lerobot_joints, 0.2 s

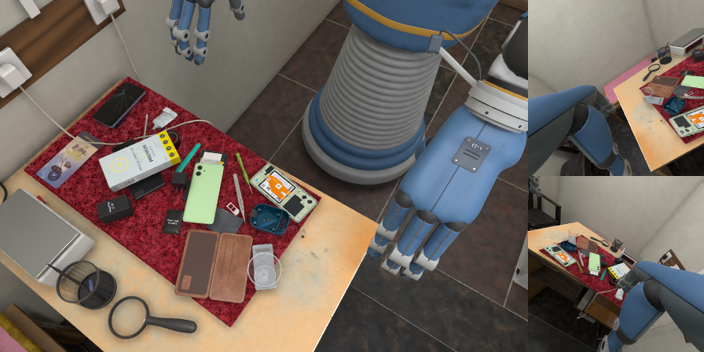R joints 148 5 -6 130 -13 19 6, 597 -322 951, 0 0 -100, 100 0 0, 154, tips 26 -17 196, 37 167 199, 7 168 200, -22 168 194. L joints 135 -1 0 94 -2 -4 3, 811 256 971, 0 0 -100, -100 0 0, 154, tips 26 17 196, 37 -167 198, 7 -168 200, -22 -169 194. Torso joints 262. Camera 1147 191 1561, -39 -27 -88, -55 83 -1
{"right_j1.pos": 147.9, "right_j2.pos": 4.6, "right_j3.pos": -6.5, "right_j4.pos": 129.6, "right_j5.pos": -13.2, "right_j6.pos": 19.5, "right_j7.pos": 6.0, "right_grip.pos": 100, "right_thumb_x.pos": 26.3, "right_thumb_y.pos": -17.3, "right_thumb_z.pos": 196.4, "right_index_x.pos": 37.1, "right_index_y.pos": 167.0, "right_index_z.pos": 198.5, "right_middle_x.pos": 7.0, "right_middle_y.pos": 167.8, "right_middle_z.pos": 199.6, "right_ring_x.pos": -22.1, "right_ring_y.pos": 168.4, "right_ring_z.pos": 193.7, "left_j1.pos": 134.6, "left_j2.pos": -0.6, "left_j3.pos": 0.2, "left_j4.pos": 93.7, "left_j5.pos": -2.3, "left_j6.pos": -3.5, "left_j7.pos": 2.9, "left_grip.pos": 100, "left_thumb_x.pos": 26.4, "left_thumb_y.pos": 17.3, "left_thumb_z.pos": 196.4, "left_index_x.pos": 37.1, "left_index_y.pos": -167.1, "left_index_z.pos": 198.5, "left_middle_x.pos": 7.1, "left_middle_y.pos": -167.7, "left_middle_z.pos": 199.6, "left_ring_x.pos": -22.1, "left_ring_y.pos": -168.6, "left_ring_z.pos": 193.7, "t1.pos": 261.5}

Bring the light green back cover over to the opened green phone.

{"right_j1.pos": 148.0, "right_j2.pos": 4.6, "right_j3.pos": -6.4, "right_j4.pos": 129.5, "right_j5.pos": -13.2, "right_j6.pos": 19.3, "right_j7.pos": 6.0, "right_grip.pos": 100, "right_thumb_x.pos": 26.3, "right_thumb_y.pos": -17.3, "right_thumb_z.pos": 196.4, "right_index_x.pos": 37.1, "right_index_y.pos": 167.0, "right_index_z.pos": 198.5, "right_middle_x.pos": 6.9, "right_middle_y.pos": 166.3, "right_middle_z.pos": 199.6, "right_ring_x.pos": -22.1, "right_ring_y.pos": 168.4, "right_ring_z.pos": 193.7, "left_j1.pos": 134.6, "left_j2.pos": -0.5, "left_j3.pos": 0.2, "left_j4.pos": 93.6, "left_j5.pos": -2.3, "left_j6.pos": -3.7, "left_j7.pos": 2.9, "left_grip.pos": 100, "left_thumb_x.pos": 26.4, "left_thumb_y.pos": 17.3, "left_thumb_z.pos": 196.4, "left_index_x.pos": 37.1, "left_index_y.pos": -167.1, "left_index_z.pos": 198.5, "left_middle_x.pos": 7.1, "left_middle_y.pos": -167.7, "left_middle_z.pos": 199.6, "left_ring_x.pos": -22.1, "left_ring_y.pos": -168.6, "left_ring_z.pos": 193.7, "t1.pos": 261.5}
